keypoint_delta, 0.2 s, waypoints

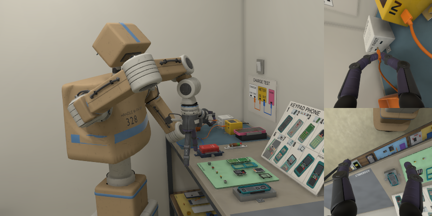R 81 394 1058, 0 100 0, 30 0 95, 126, tips 0 -74 146, 0 74 147. L 306 515 1993, 63 42 65, -12 88 -46, 0, tips 0 12 147, 0 -5 143. Base. Camera 581, -1 21 98, 100 5 0

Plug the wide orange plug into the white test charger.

R500500500500500500500500500i500500500 L505510498502481513504487503t500468480i500538471 B500500500
